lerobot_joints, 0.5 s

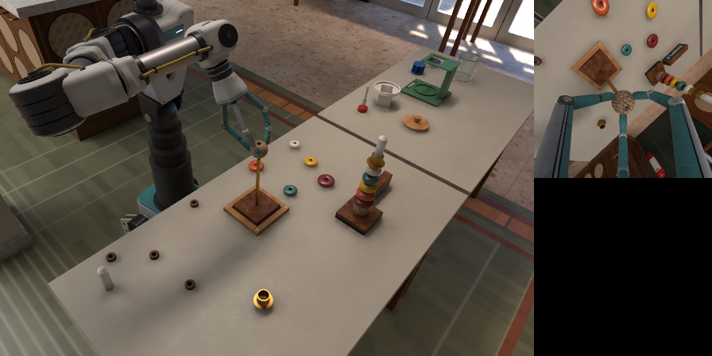R joints 117 55 -90 129 -97 83 -114, 490 -127 248, 47 8 -88, 87 14 47, 40, tips 0 -25 199, 22 14 199, -24 14 199. Torso joints 261. Base. Camera 912 -789 864, -37 63 -68, 84 54 5
{"j1.pos": 116.8, "j2.pos": 54.6, "j3.pos": -90.4, "j4.pos": 129.2, "j5.pos": -96.9, "j6.pos": 83.3, "j7.pos": -113.7, "grip.pos": 23, "thumb_x.pos": 0.0, "thumb_y.pos": -25.1, "thumb_z.pos": 198.6, "index_x.pos": 22.4, "index_y.pos": 13.6, "index_z.pos": 199.2, "middle_x.pos": -24.2, "middle_y.pos": 14.4, "middle_z.pos": 199.2, "t1.pos": 260.7, "forward.pos": 0.0, "left.pos": 0.0, "turn_left.pos": 0.0}

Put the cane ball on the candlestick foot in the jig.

{"j1.pos": 110.7, "j2.pos": 54.7, "j3.pos": -95.4, "j4.pos": 132.0, "j5.pos": -106.7, "j6.pos": 78.7, "j7.pos": -109.8, "grip.pos": 14, "thumb_x.pos": 0.0, "thumb_y.pos": -9.5, "thumb_z.pos": 194.3, "index_x.pos": 1.7, "index_y.pos": 3.1, "index_z.pos": 192.2, "middle_x.pos": -2.8, "middle_y.pos": 1.7, "middle_z.pos": 191.7, "t1.pos": 260.4, "forward.pos": 0.0, "left.pos": 0.1, "turn_left.pos": 0.0}
